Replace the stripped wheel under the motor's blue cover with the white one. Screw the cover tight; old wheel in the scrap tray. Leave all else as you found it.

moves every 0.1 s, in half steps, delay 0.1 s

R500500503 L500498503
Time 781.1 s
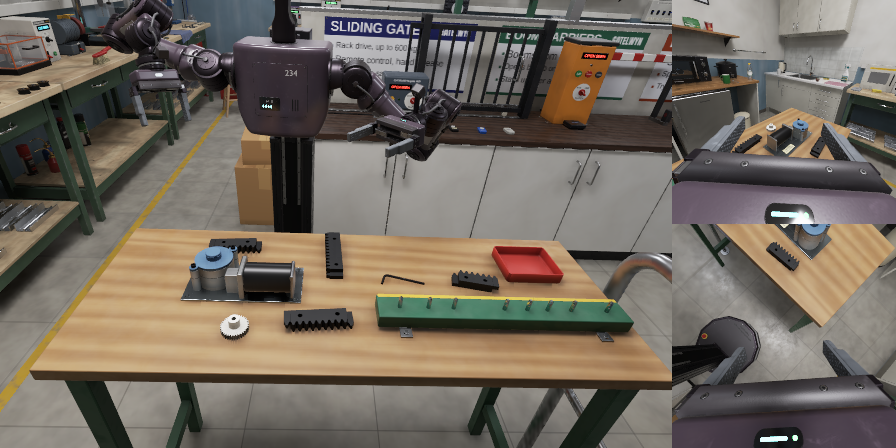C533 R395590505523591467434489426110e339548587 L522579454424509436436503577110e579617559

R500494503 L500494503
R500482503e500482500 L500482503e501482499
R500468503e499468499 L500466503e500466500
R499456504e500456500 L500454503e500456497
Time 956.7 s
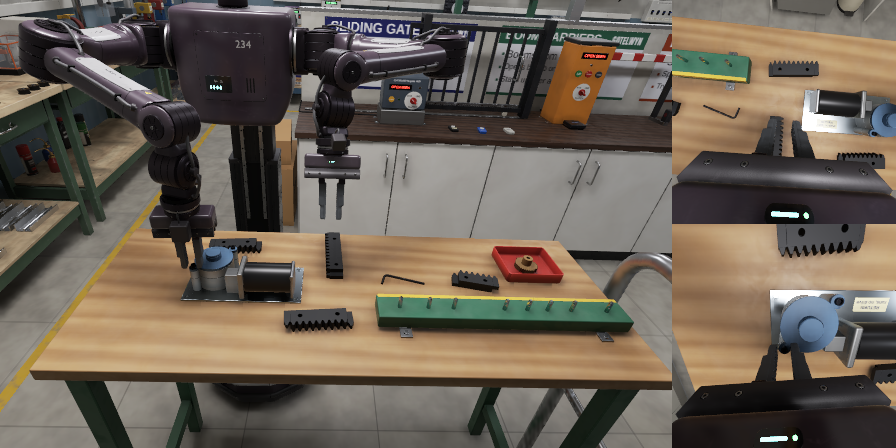C533 R434631408500600500600500508018e374537444 L504609423501593463400500499022e564537488

R497498503500432500500
R499500501500408500500
R499500501501396499500e516476501
R497498503500392500500
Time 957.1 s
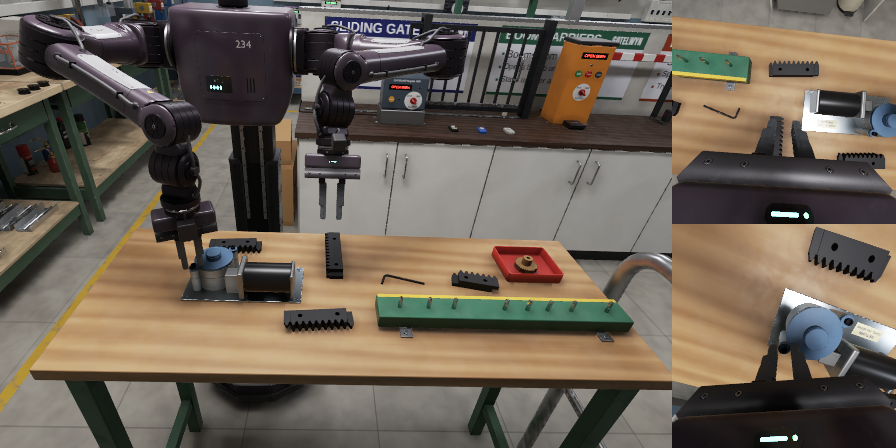C533 R434631408500600500587500550018e374535444 L504609423501593463400500499022e564537488

R497498503500392500500
R497498503500392500500e517468505
R499498501500390500500
R499498501500390500500
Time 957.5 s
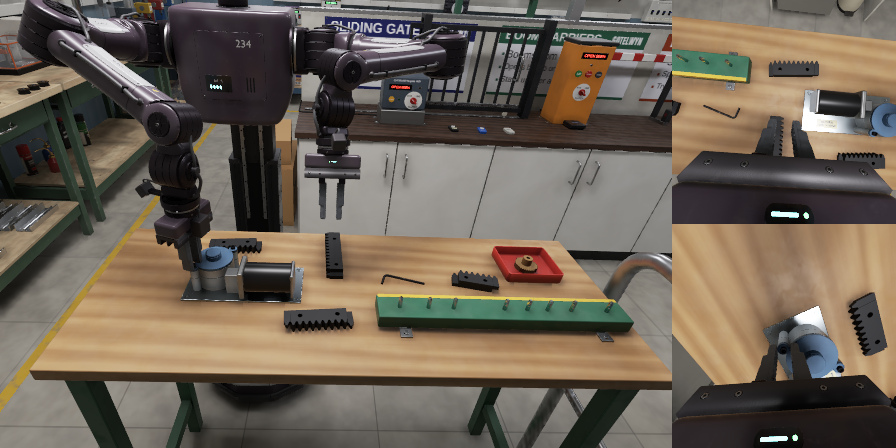C533 R434631408500600500522500598018e377528445 L504609423501593463400500499022e564537488

R497498503500392500500
R497498503500392500500
R497498503499392499500e507494501
R497498503501392499500e499506499
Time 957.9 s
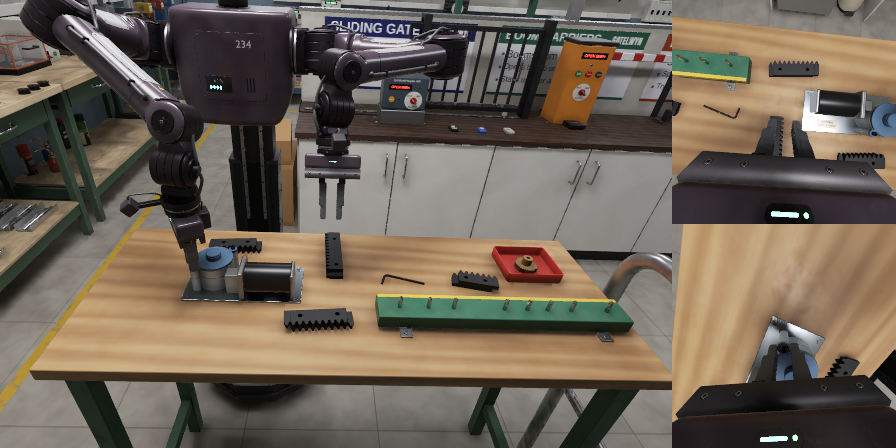C533 R434631408499600500443500582018e381522446 L504609423501593463400500499022e564537488

R497500503500390500500e501506499
R499500501500390500500e501506499
R499498501500392500500e501506499
R499498501500392500500
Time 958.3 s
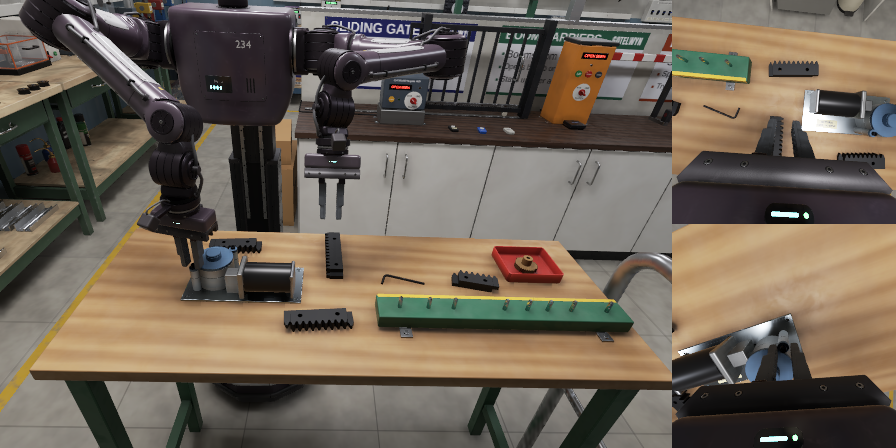C533 R434631408500600500400500502018e380522446 L504609423501593463400500499022e564537488

R497498503500390500500e506498500
R497498503499390499500e500506497
R497500503500390500500e501506499
R497498503500390500500e504504498
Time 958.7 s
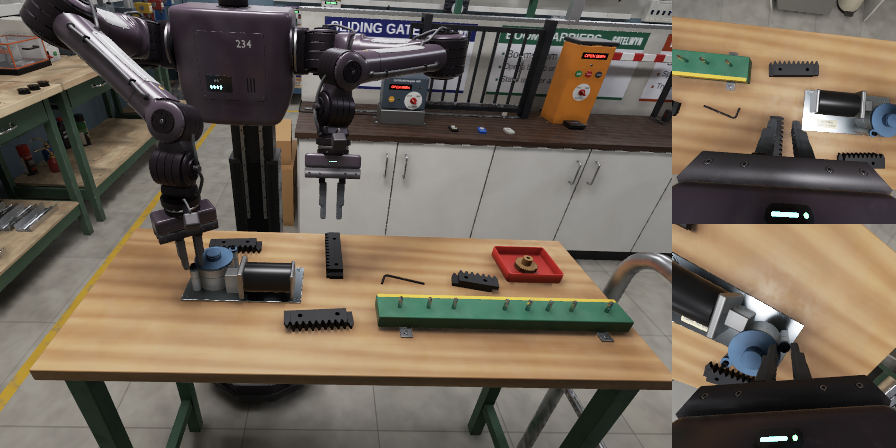C533 R434631408500600500424500435018e381522446 L504609423500593463400500499022e564537488

R499498501500392500500e501504499
R499498501500392500500e501506499
R497498503500390500500e504504498
R497498503500390500500e506500500
